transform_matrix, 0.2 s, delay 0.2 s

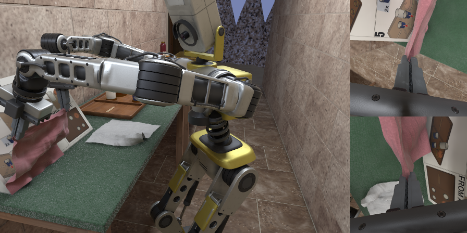R 482 -148 187, 0 0 -100, 79 -61 0, 2. L 608 25 193, 36 -28 -89, -69 55 -46, 2. Base. Camera 506 714 480, -42 -82 -38, -89 45 1
right matrix: 0.614 0.789 -0.002 0.482 0.789 -0.614 -0.002 -0.148 -0.003 0.000 -1.000 0.187; gripper: 0.002
left matrix: -0.623 -0.694 0.361 0.608 -0.782 0.555 -0.283 0.025 -0.003 -0.459 -0.889 0.193; gripper: 0.002
base: 0.000 0.000 0.000

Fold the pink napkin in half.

right matrix: 0.615 0.788 -0.005 0.433 0.788 -0.615 -0.003 -0.111 -0.006 -0.002 -1.000 0.125
left matrix: -0.618 -0.754 0.221 0.560 -0.786 0.594 -0.172 0.062 -0.002 -0.280 -0.960 0.129; gripper: 0.001
